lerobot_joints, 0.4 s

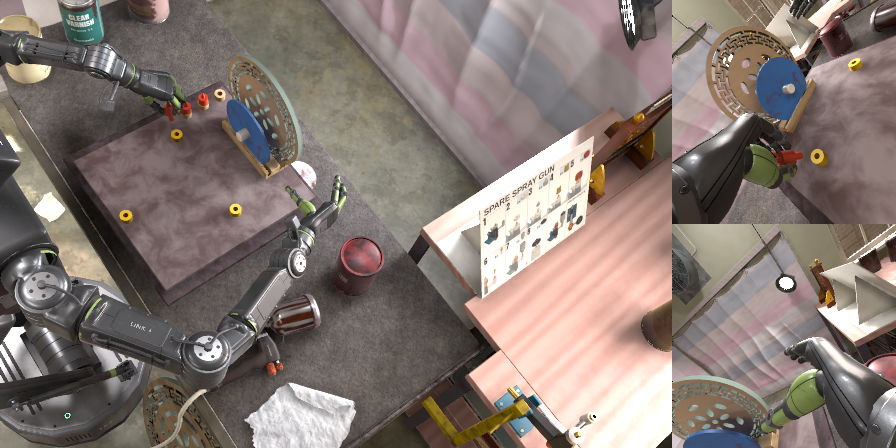R joints 87 59 -101 83 -131 -7 -62, 663 -250 1073, 39 89 -24, 92 -38 9, 96, tips 15 -12 123, 21 106 124, 4 106 125, -13 107 122, -28 104 102. L joints 55 55 -54 115 55 -57 18, 518 170 970, 23 -5 -97, -78 59 -22, 20, tips 15 -30 125, 21 -64 125, 4 -66 126, -12 -60 122, -28 -61 109. Torso joints 421. Base. Camera 39 -782 2452, 39 27 -88, 79 -59 17
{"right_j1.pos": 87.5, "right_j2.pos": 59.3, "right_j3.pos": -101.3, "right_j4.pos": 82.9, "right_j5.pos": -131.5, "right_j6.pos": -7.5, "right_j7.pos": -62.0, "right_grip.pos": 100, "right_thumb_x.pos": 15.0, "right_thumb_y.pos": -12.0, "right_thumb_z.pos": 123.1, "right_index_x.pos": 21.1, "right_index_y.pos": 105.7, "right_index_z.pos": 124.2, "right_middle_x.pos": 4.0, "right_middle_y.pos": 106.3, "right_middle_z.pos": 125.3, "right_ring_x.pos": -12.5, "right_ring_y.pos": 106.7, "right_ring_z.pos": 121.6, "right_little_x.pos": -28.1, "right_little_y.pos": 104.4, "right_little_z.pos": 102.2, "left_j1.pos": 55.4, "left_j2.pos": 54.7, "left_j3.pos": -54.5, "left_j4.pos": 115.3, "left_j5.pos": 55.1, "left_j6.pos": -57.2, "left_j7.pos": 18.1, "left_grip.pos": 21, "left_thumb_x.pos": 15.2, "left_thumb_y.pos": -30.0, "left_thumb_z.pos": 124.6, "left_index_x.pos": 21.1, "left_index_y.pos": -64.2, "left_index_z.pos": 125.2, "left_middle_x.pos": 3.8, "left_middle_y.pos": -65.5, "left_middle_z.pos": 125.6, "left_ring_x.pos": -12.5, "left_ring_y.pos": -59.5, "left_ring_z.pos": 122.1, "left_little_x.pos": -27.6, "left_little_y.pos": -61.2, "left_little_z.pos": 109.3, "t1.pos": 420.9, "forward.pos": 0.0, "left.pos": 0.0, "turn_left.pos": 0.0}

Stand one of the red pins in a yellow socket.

{"right_j1.pos": 87.0, "right_j2.pos": 59.2, "right_j3.pos": -101.0, "right_j4.pos": 82.8, "right_j5.pos": -131.5, "right_j6.pos": -7.6, "right_j7.pos": -62.3, "right_grip.pos": 100, "right_thumb_x.pos": 14.9, "right_thumb_y.pos": -12.0, "right_thumb_z.pos": 123.1, "right_index_x.pos": 21.1, "right_index_y.pos": 105.6, "right_index_z.pos": 124.3, "right_middle_x.pos": 3.9, "right_middle_y.pos": 106.3, "right_middle_z.pos": 125.3, "right_ring_x.pos": -12.6, "right_ring_y.pos": 106.7, "right_ring_z.pos": 121.6, "right_little_x.pos": -28.2, "right_little_y.pos": 104.3, "right_little_z.pos": 102.2, "left_j1.pos": 59.7, "left_j2.pos": 50.8, "left_j3.pos": -60.4, "left_j4.pos": 118.7, "left_j5.pos": 44.8, "left_j6.pos": -64.2, "left_j7.pos": 13.6, "left_grip.pos": 5, "left_thumb_x.pos": 15.2, "left_thumb_y.pos": -33.9, "left_thumb_z.pos": 123.6, "left_index_x.pos": 21.0, "left_index_y.pos": -61.7, "left_index_z.pos": 124.8, "left_middle_x.pos": 4.4, "left_middle_y.pos": -61.8, "left_middle_z.pos": 124.0, "left_ring_x.pos": -12.5, "left_ring_y.pos": -59.5, "left_ring_z.pos": 122.1, "left_little_x.pos": -27.6, "left_little_y.pos": -61.1, "left_little_z.pos": 109.4, "t1.pos": 422.8, "forward.pos": -0.1, "left.pos": -0.1, "turn_left.pos": 0.0}
